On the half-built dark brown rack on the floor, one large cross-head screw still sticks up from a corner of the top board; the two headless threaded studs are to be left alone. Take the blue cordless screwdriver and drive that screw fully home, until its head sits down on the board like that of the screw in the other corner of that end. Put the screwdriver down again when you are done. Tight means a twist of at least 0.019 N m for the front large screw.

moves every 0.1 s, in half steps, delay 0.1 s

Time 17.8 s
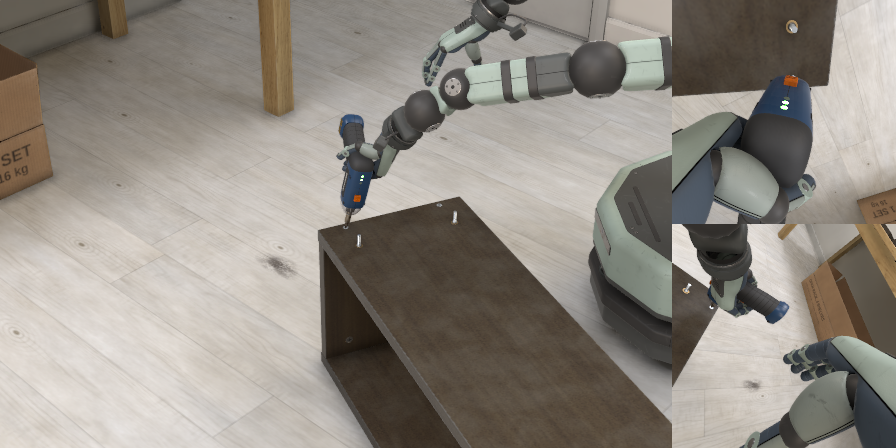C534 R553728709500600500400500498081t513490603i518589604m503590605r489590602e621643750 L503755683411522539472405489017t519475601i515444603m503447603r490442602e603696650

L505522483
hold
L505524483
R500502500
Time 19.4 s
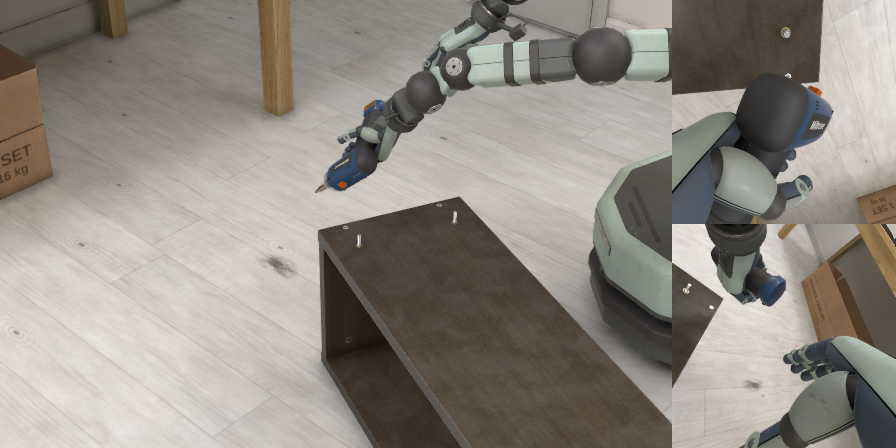C534 R553729709500600500400500499081t513490603i518589604m503590605r489590602e621642750 L503745681411523540472404493020t516474603i517441604m503442604r490442602e603687646

R502500500 L504492497t497499500m500502500
Li500503500
L502498500500498498500
hold
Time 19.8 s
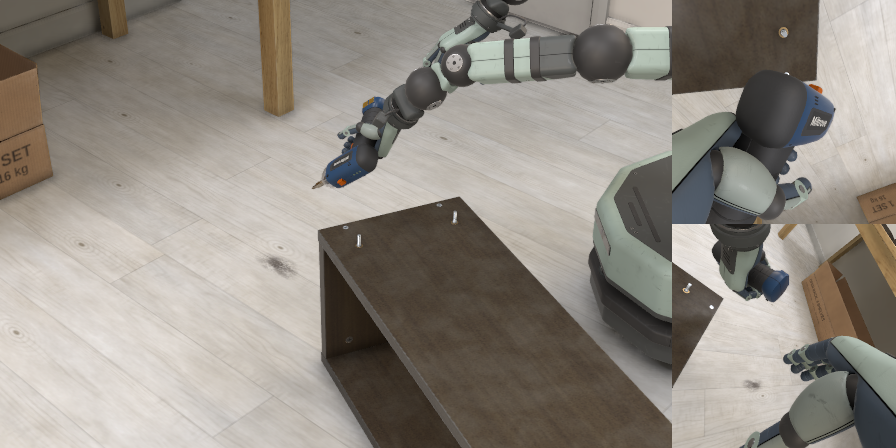C534 R553729709500600500400500498081t513490603i518589604m503590605r489590602e621642750 L503744680411523540472404493018t514474603i517441605m503445604r490448602e603686646

L504498501500500500500t501500500
Li500503499
Lt501501500
Lt500499500
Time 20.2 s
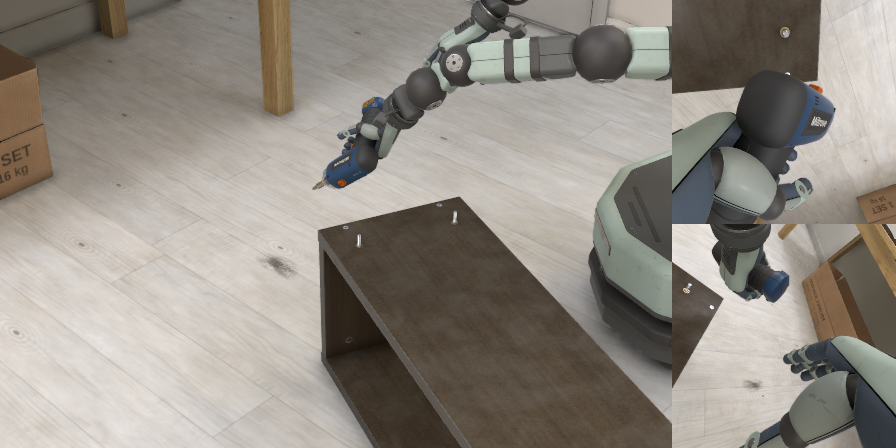C534 R553729709500600500400500498081t513490603i518589604m503590605r489590602e621643750 L503744680411523540472404493018t514474603i517441605m503445604r490448602e604686646

L505498495494504501500
L509498491488510502500
L514496486480518503500t500499500
L516496483474524504500
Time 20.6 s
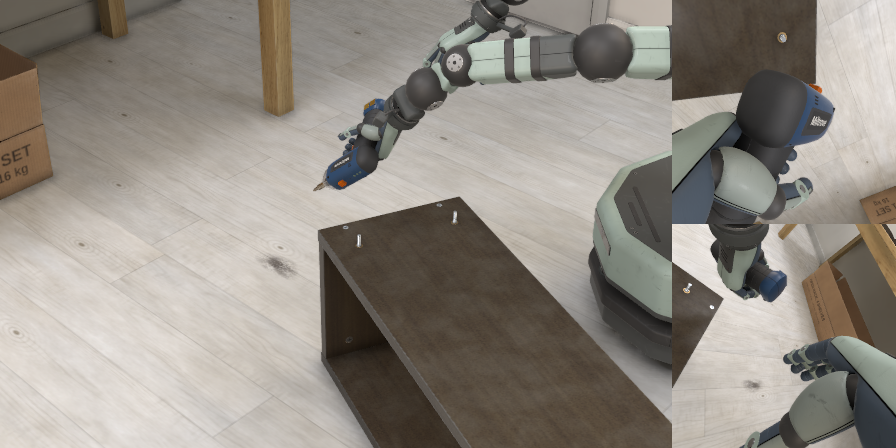C534 R553729709500600500400500498081t513490603i518589604m503590605r489590602e621643750 L504744679413524542472404498018t514474603i517441605m503445604r490448602e604686645

L517496481472524504500
L517498481472524504500
L517496479473526506500
L517496479472526504500t501499500
